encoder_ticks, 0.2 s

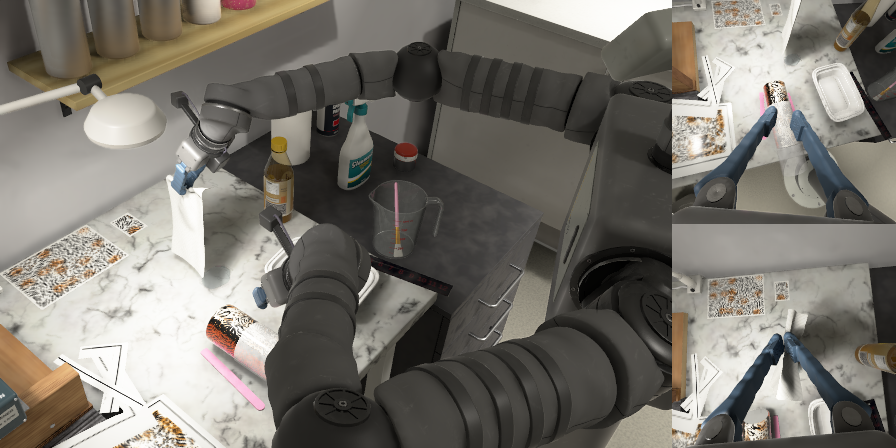R joints 88 9 -97 52 -137 80 39, 793 -91 253, 49 -11 -86, -21 -98 0, 1. L joints 112 54 -121 132 -135 51 -139, 501 129 287, 49 -38 -79, -61 -79 0, 22. Camera 201 778 1047, 23 -72 -65, -93 -35 6
3054,2146,950,2635,494,2960,2492,1,3319,2658,666,3550,511,2632,471,22

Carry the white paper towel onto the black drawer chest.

3058,2191,950,2754,493,2952,2490,0,3319,2657,666,3550,511,2633,472,22
